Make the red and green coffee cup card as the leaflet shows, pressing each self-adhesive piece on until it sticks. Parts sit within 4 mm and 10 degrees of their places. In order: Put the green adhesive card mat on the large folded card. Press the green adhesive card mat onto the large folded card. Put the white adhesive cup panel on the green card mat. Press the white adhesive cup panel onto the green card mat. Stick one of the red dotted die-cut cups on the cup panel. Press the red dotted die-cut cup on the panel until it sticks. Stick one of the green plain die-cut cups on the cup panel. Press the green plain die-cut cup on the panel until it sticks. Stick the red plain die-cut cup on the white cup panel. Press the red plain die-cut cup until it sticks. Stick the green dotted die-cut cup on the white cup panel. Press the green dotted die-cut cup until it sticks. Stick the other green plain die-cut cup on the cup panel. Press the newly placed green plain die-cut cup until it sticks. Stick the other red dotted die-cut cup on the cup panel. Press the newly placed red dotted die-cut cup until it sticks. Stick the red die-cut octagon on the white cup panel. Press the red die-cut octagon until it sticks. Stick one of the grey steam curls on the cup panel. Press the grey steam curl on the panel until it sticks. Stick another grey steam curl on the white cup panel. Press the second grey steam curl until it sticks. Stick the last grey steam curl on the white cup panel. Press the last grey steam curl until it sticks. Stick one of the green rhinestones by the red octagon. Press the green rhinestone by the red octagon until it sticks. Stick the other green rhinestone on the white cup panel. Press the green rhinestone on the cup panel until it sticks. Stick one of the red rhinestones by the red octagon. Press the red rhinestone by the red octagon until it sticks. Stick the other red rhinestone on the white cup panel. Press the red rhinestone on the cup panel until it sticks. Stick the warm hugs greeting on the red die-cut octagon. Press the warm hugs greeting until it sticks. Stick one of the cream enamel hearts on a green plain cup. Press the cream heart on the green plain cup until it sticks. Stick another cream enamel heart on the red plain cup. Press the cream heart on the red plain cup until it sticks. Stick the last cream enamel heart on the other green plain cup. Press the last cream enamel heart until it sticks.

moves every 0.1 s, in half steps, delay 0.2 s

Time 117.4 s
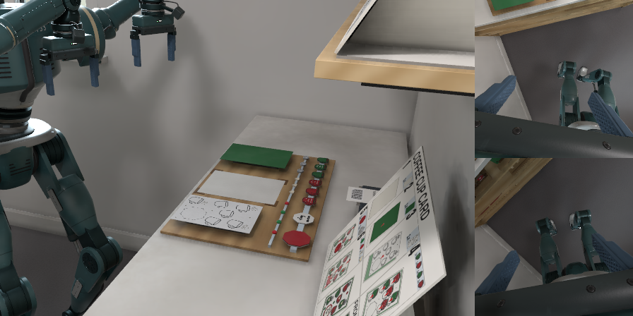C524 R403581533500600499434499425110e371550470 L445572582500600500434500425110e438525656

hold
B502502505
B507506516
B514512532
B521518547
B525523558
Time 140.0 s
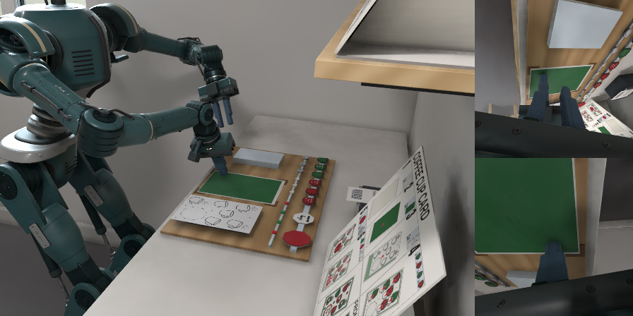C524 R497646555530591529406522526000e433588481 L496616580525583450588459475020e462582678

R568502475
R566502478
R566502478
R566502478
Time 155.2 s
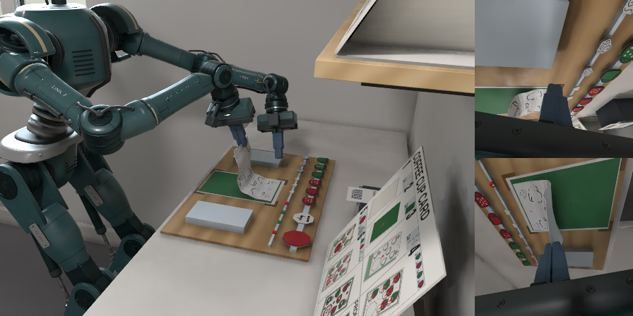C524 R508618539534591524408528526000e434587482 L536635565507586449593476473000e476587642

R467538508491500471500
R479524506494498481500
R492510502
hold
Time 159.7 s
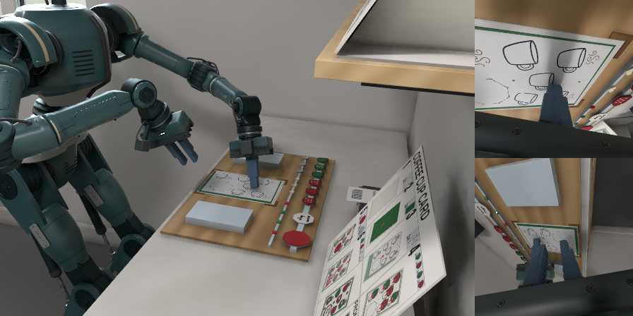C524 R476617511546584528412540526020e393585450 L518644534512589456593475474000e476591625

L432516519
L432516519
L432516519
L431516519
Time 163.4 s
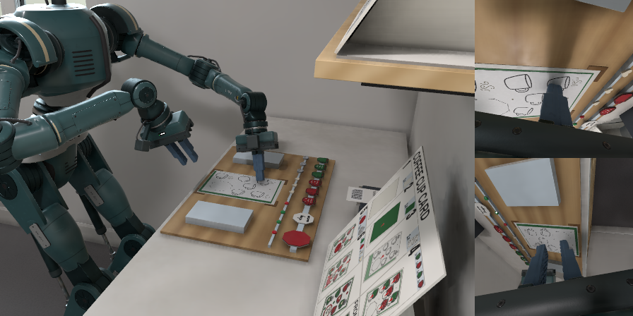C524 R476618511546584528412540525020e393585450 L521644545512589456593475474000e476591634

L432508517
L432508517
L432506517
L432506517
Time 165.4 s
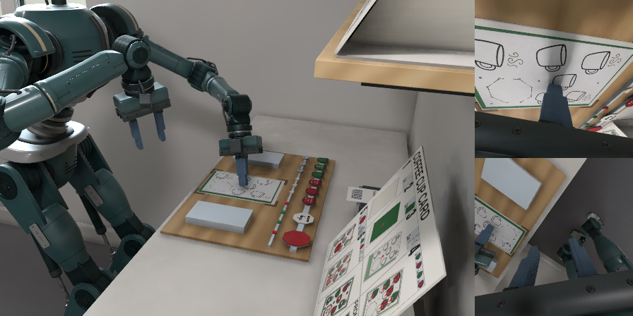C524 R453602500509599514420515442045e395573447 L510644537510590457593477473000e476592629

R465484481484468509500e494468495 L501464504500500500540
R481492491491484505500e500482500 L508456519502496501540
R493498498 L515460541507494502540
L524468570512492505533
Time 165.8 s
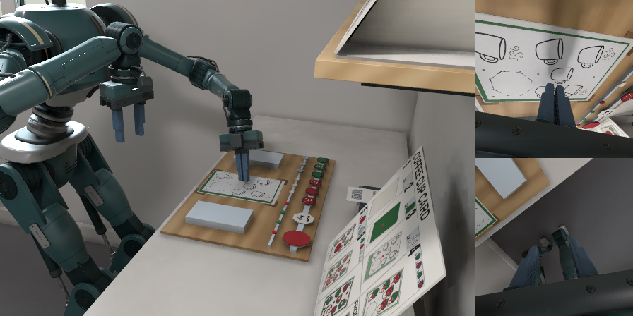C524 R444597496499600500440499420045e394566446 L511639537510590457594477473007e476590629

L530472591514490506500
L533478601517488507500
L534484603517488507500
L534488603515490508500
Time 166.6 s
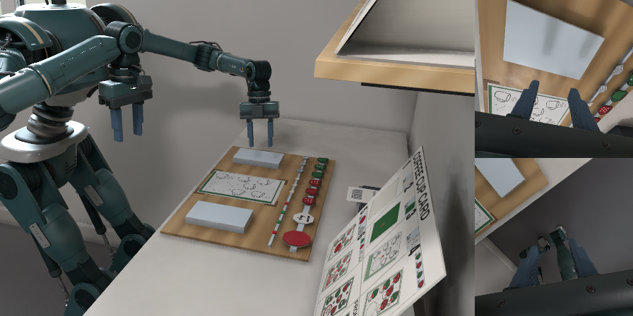C524 R443597496498600499440498420045e394565446 L524629576506597478598490485045e477580649

L534498603517490507500
L534502605516488505500
L533504601514488506500
L527508580512492505500
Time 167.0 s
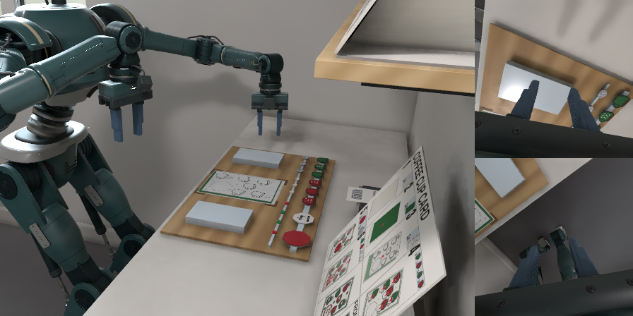C524 R443597496498600499440498420045e394565446 L531629599502599490600497492045e476576656

L518512553509494503500
L508510527
L502504508
hold
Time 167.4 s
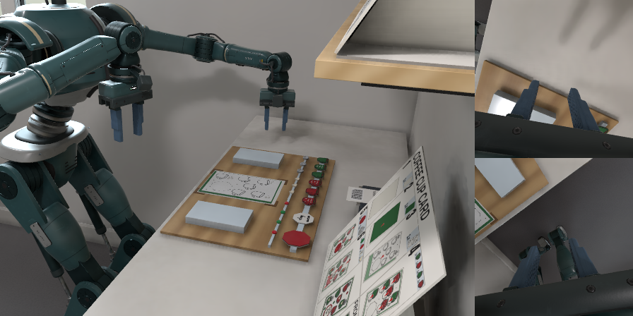C524 R443597496498600499440498420045e394565446 L536631614499600498600501498045e475575659

L500500500
hold
B502497498
B505492494
R501500498500498500500 B509487489
B513481486
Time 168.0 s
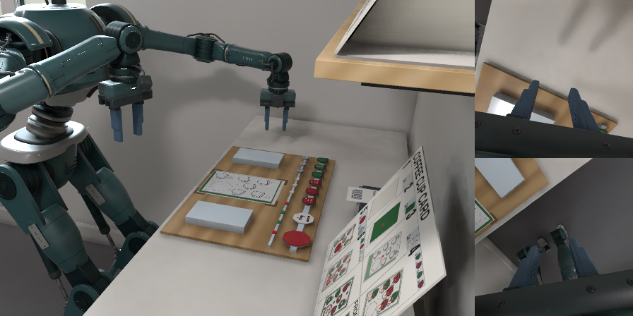C524 R443597495498600499440498420045e394565445 L536631614499600498600501498045e476575658

B516476483
R499502498 B519472479
B521469476
B523466475
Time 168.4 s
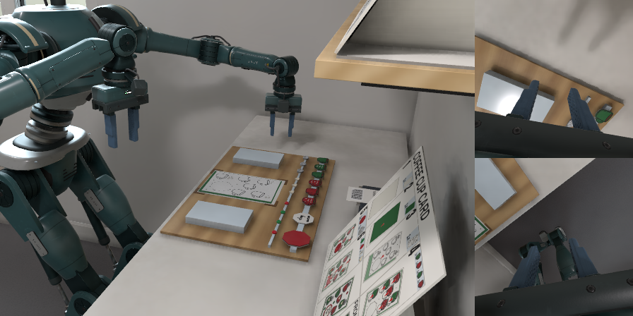C524 R443597484498600499438498422045e391565436 L540631599499600498600501494045e481575645

B523464474
R500500500 B524464473
B524464473
B523465475
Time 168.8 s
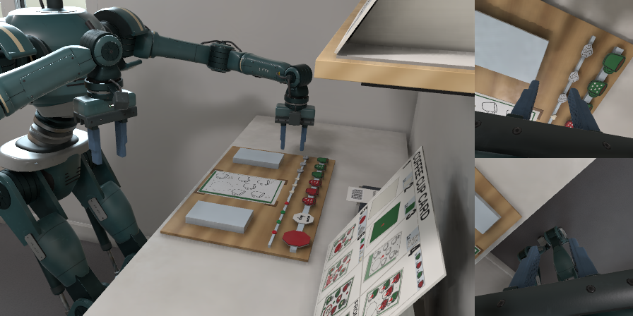C524 R440597462498600499432498427045e385565418 L546631569499600498599501486045e491575620

B522467476
B520470478
B517474481
B514479484
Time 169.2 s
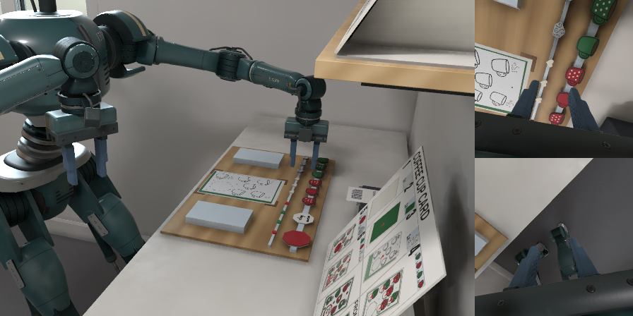C524 R436597439498600500426498433045e378565400 L550631538499600498598501478045e499575593

L501500502500500500500 B511484487
B508489491
B504494496
hold
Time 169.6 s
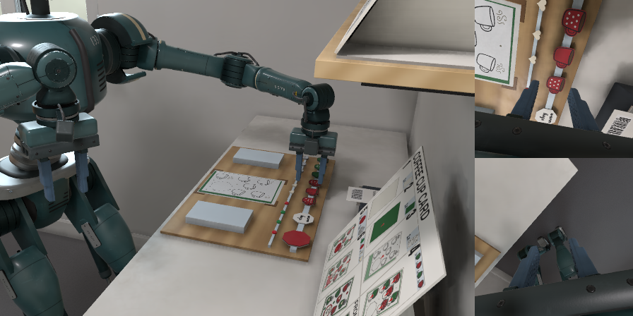C524 R432597425498600500423498436045e372565389 L551631518499600499596501473045e503575576

hold
hold
hold
L500504500
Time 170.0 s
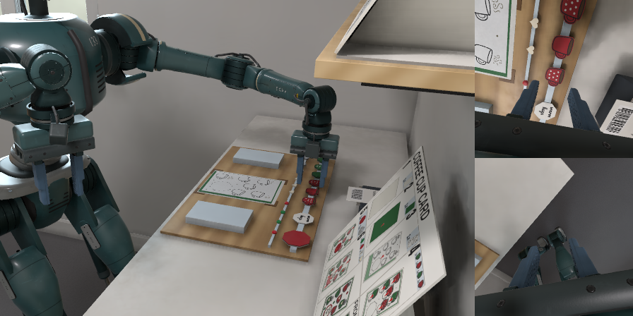C524 R432597423498600500422498437045e371565387 L552631515499600499596501473045e504575573

L501522502
L501540502
L502544501
L502536501
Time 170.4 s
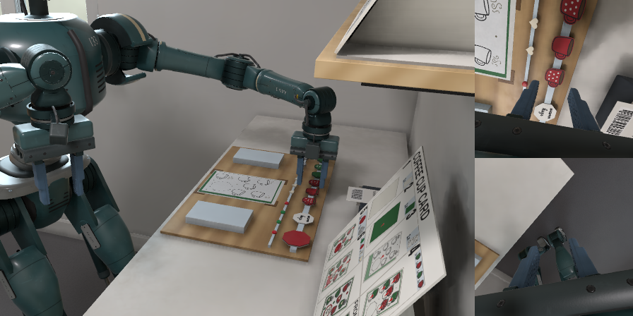C524 R432597423498600500422498437045e371565388 L552633515499600499596501473045e504576573

L500522500
L500510500
hold
hold
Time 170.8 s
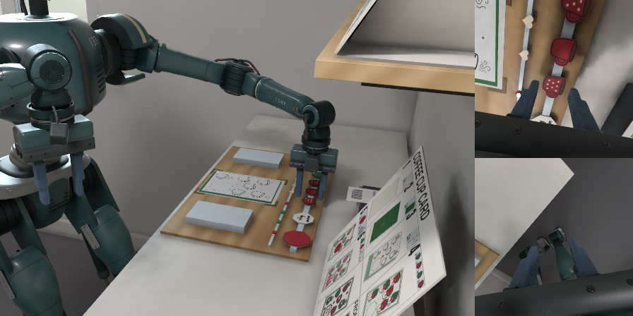C524 R432597423498600500422498437045e371565387 L552640515499600499596501473045e503579572

hold
L500510500
L498520501501498498495
L498516501
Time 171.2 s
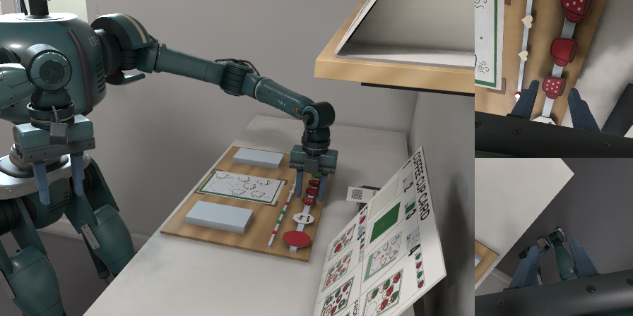C524 R432597423498600500422498437045e371565387 L552641515499600499596501473045e503579572

L500506500500500500500
hold
hold
L499498498500500500490
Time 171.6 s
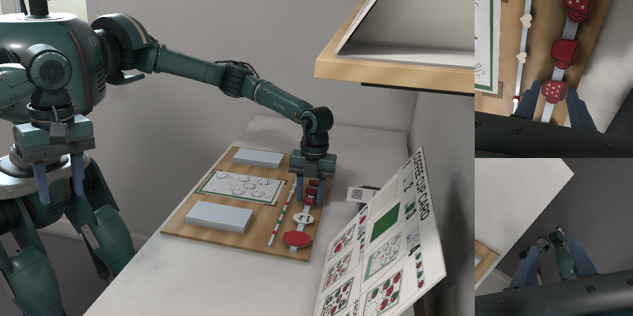C524 R432597423498600500422498437045e371565387 L552644516500600499596500473040e503580572

hold
hold
L500500500
L501500502
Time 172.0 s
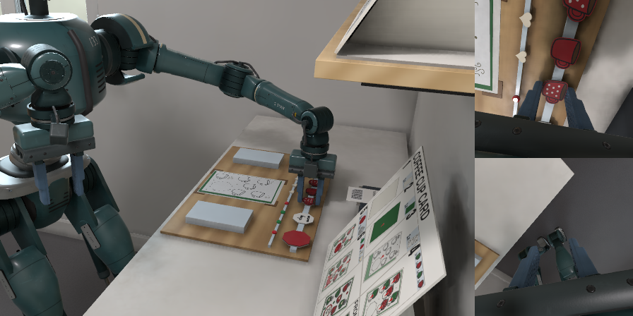C524 R432597423498600500422498437045e371565387 L552644515500600499596500473034e503580572

L501492502
L499482502
L486476515500496500500
L470476530500494500500
L454482549500492500500
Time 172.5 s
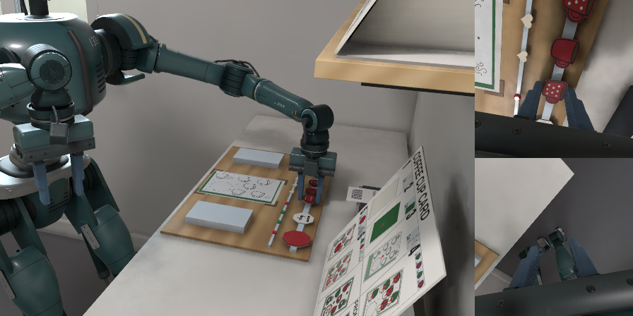C524 R432597423498600500422498437045e371565387 L552642516500600499596500473034e503579572

L442488564501490502500
L434496570499490502500
L432504571499490502500
L434510570501490502500
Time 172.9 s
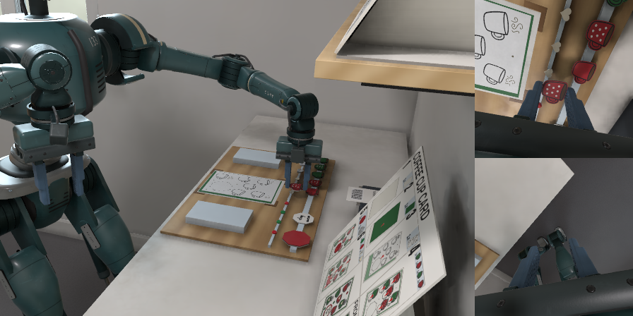C524 R432597423498600500422498437045e371565387 L542638526500600499598500479034e500577587

L439516567501490502500
L454522549501492502500
L471526530501494502500
L486520515
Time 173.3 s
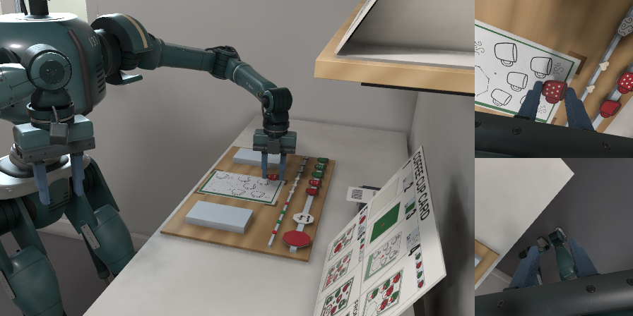C524 R432597423498600500422498437045e371565387 L528639541500600499599500486034e492575606

L494508506
L499502502
hold
hold
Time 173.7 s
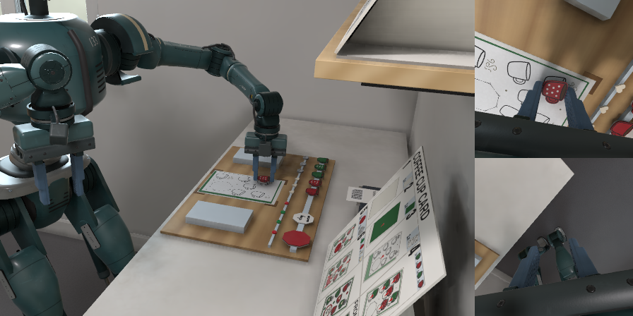C524 R432597423498600500422498437045e371565387 L524643545499600499599501489034e489574610

hold
L502508499
L502514499
L500512500
L500504500500498500514
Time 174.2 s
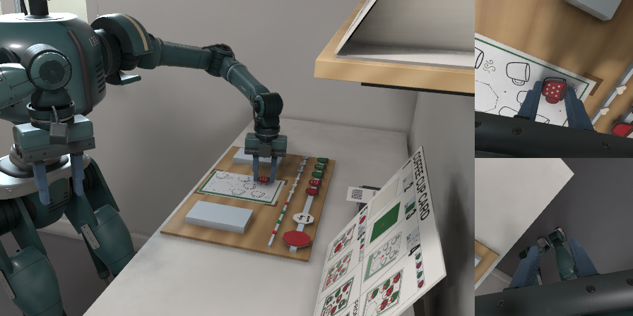C524 R432597423498600500422498437045e371565387 L524644545499600499599501489034e489575609

L500500500500498500505
L500500500500500500500
hold
hold
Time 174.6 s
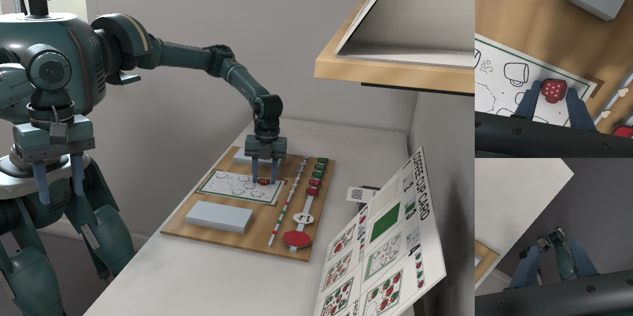C524 R432597423498600500422498437045e371565387 L524645545499600499599501490039e489575609

L500492500
L500486500
L501490502
L501498504
hold
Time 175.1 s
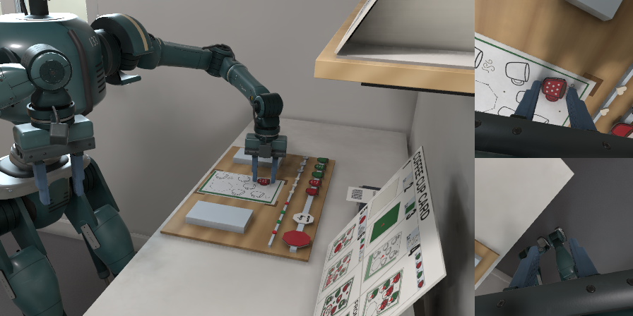C524 R432597423498600500422498437045e371565387 L524644545499600499599501490039e489575609

hold
L500500500500500500471
hold
hold
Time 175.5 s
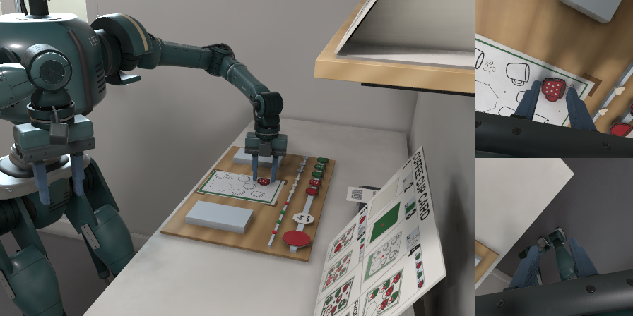C524 R432597423498600500422498437045e371565387 L524643545499600499599501490039e489574610

hold
hold
hold
L500502500
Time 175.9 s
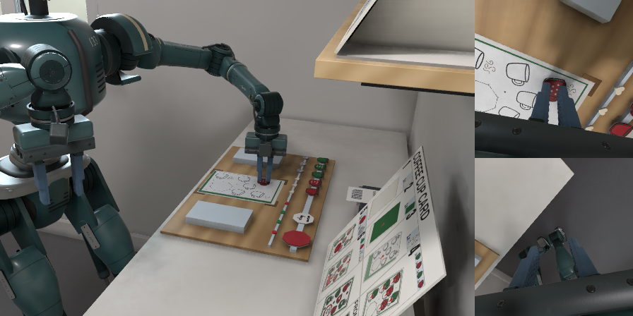C524 R432597423498600500422498437045e371565387 L524643546499600499599501490010e489574610

L500506500
L500510500
hold
hold
hold
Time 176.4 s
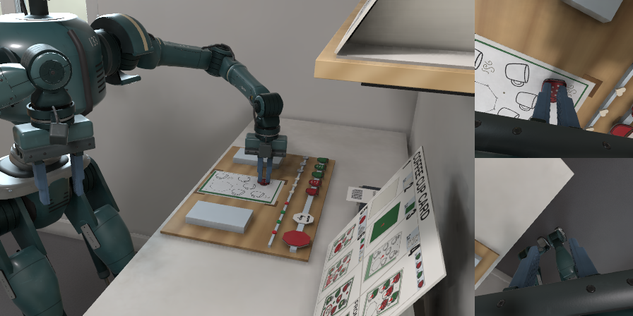C524 R432597423498600500422498437045e371565387 L524644545500600499599500490010e489575610

L500494500
L502482501500500500535
L518472505500502500500
L540472509500506500500
L565480516500508500500
